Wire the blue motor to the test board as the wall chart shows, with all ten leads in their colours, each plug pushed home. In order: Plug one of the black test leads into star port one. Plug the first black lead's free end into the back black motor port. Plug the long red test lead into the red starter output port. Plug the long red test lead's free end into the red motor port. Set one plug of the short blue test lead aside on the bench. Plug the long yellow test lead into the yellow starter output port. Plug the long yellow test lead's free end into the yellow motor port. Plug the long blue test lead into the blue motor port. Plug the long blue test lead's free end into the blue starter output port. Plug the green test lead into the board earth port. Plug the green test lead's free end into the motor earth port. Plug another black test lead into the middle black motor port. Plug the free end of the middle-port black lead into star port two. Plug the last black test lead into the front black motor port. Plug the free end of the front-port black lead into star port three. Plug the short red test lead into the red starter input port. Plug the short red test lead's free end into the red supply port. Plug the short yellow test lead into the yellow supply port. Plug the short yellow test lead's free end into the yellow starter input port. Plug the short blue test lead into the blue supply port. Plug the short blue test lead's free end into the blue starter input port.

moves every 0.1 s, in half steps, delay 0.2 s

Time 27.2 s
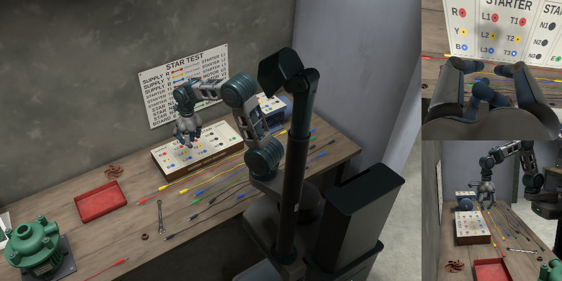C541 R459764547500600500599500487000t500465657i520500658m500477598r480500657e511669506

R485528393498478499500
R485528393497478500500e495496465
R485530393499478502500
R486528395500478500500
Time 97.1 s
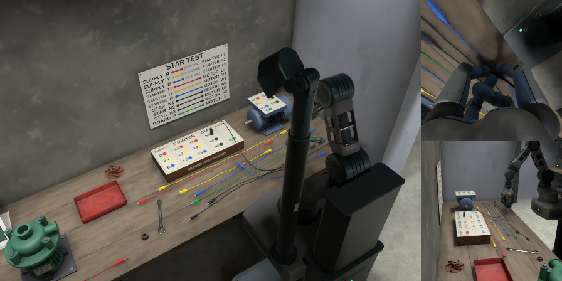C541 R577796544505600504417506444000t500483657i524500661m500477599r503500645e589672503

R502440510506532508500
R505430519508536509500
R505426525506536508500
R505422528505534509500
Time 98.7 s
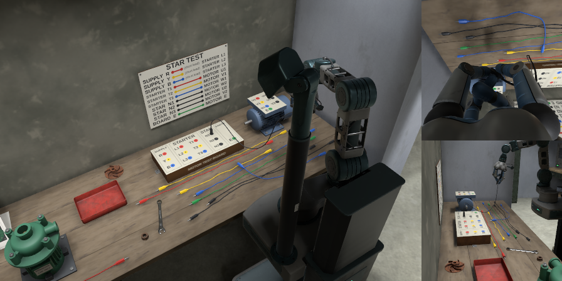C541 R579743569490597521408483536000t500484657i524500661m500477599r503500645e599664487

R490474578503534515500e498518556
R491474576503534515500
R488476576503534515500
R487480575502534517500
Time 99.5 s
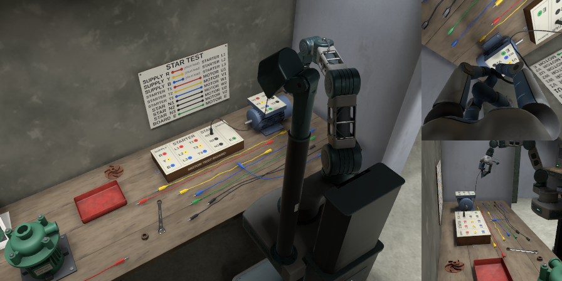C541 R574733602482594530443465574000t500484657i524500661m500477599r503500645e596670511

R467520558502534520500
R459528555500532518500
R455536551500532518500
R455544551499532520500
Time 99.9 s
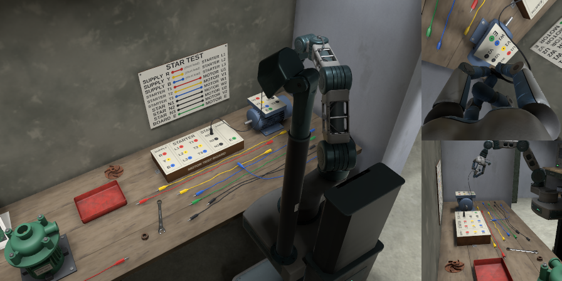C541 R568735615477591535468459585000t500484657i524500661m500477599r503500645e593674522

R456546547499532520500e482526537
R456546544499530520500
R461546538499530520500
R474546525498530522500
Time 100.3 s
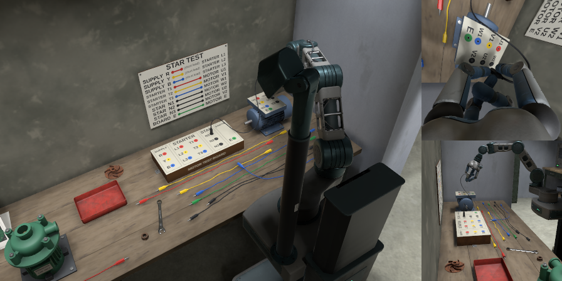C541 R558743626474588539495458591000t500484657i524500661m500477599r503500645e589678531

R487542513498530522500
R497530503499524517500
R498520499499514510500
R501510498499506504500
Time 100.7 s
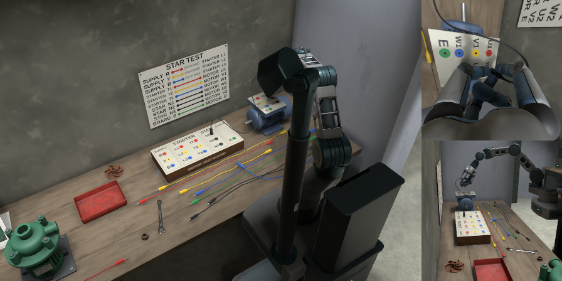C541 R552753633470585544521461590000t500484657i524500661m500477599r503500645e587682536

hold
hold
R500500500
hold
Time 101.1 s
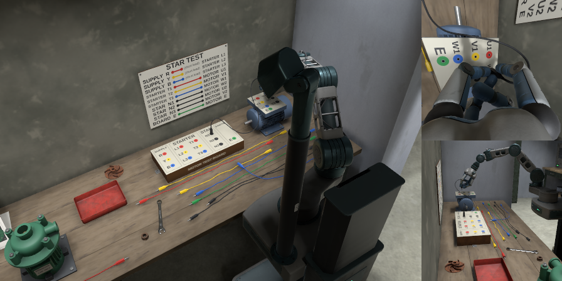C541 R552756633469583545529463588000t500484657i524500661m500477599r503500645e587683536

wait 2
R506504508
R515508520497502500500
R523512535494502501500
R525516539494500501500
R521520531
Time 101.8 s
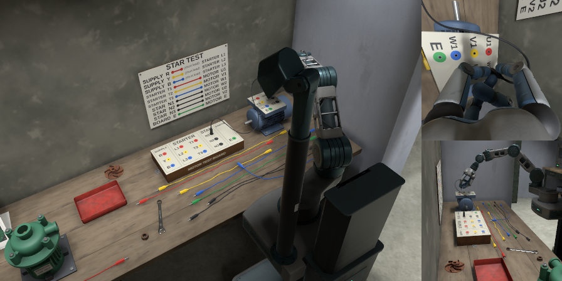C541 R554757635469584544530464589000t500484657i524500661m500477599r503500645e587684537

R513520519
R504514511500500500500
R501510508
R501510506
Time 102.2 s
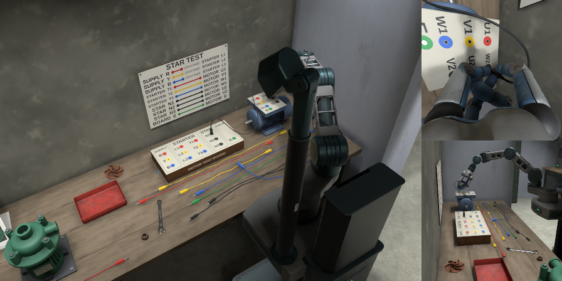C541 R558761641469585542530466589000t500484657i524500661m500477599r503500645e588689544

R502508504
R500508500
R500508500
R500506500
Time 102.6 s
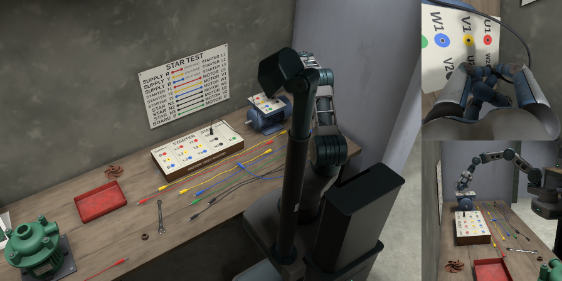C541 R558763642469585542530466589000t500484657i524500661m500477599r503500645e588691546

hold
R500504500
hold
hold
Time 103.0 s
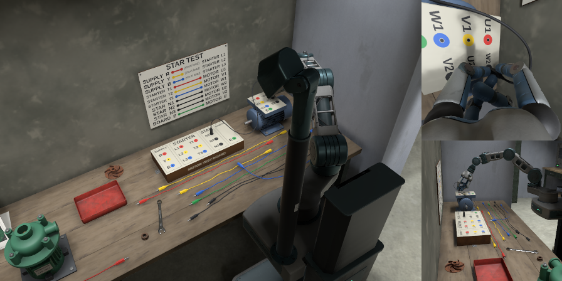C541 R558763642469585543530466589000t500484657i524500661m500477599r503500645e588691546

R500504500498494499500
R502506501498488499500
R502508504500480500500
R502508504500476500500
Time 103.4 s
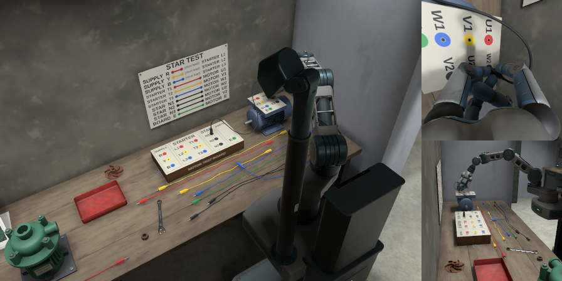C541 R558763642468585542527466590000t500484657i524500661m500477599r503500645e588691546

R502508504500478500500
R502508501498484499500
R500508500498502499500e502510501
R498508496497520500500
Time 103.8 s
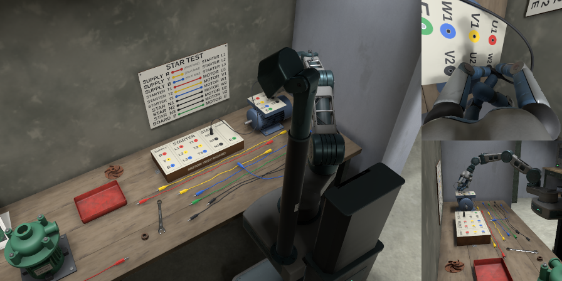C541 R558764643462585537513466593000t500484657i525500661m500477599r504500644e590695550

R497504495500528500500
R497504495500532500500
R497504495500534500500
R497504495500532500500
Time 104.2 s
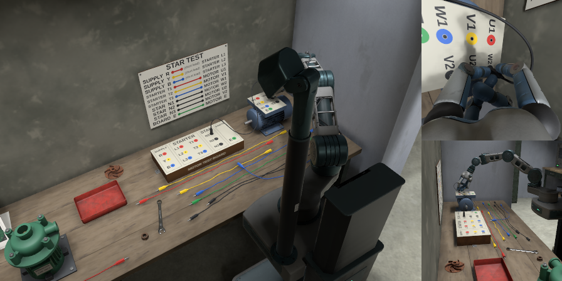C541 R558765642467585541526466591000t500484657i525500661m500477599r503500645e590694548

R497504497501522498500
R498504499500512497500
R502504501498494499500
R500504503498480499500
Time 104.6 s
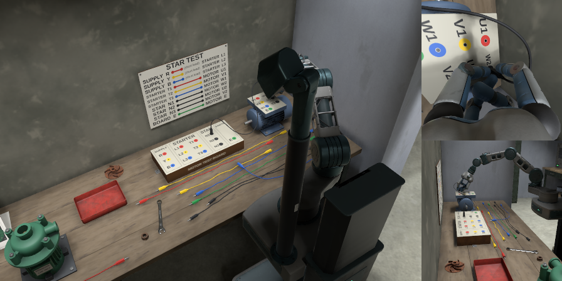C541 R558765642475585547543466584000t500484657i525500661m500477599r503500645e586689543

R502504504500476500500
R502504504500480500500
R502504501500488500500
hold
